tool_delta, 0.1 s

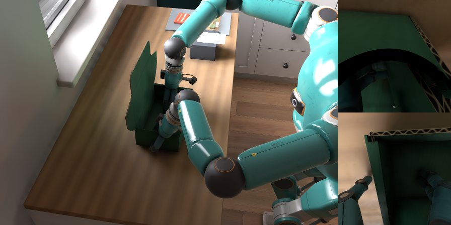R 1 933 996, -4 100 1, -23 0 -97, 100, tips 0 -59 146, 12 58 146, -12 59 147. L -62 936 797, -46 88 10, -22 0 -98, 25, tips 0 20 127, 12 -22 129, -12 -20 129. Base. Camera 951, -1 71 71, 100 1 0

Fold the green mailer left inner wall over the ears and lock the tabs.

R501499516507500500501t500500500i500501502m500500500 L500503505500501500483t500495499i500504499m500508498 B500500500
